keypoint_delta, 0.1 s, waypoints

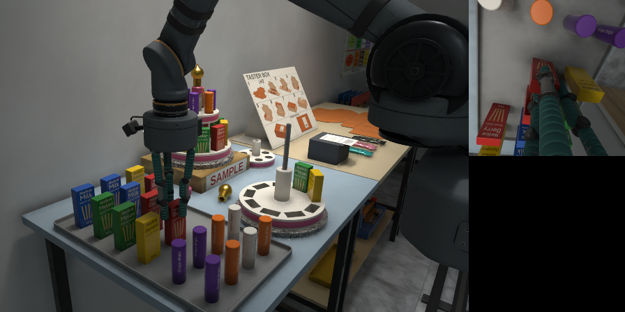R -111 362 663, 0 100 0, 38 0 -92, 26. Base. Camera 447, 1 34 94, 100 -4 0

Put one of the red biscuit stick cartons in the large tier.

R503454500500500497497500506 B500500500
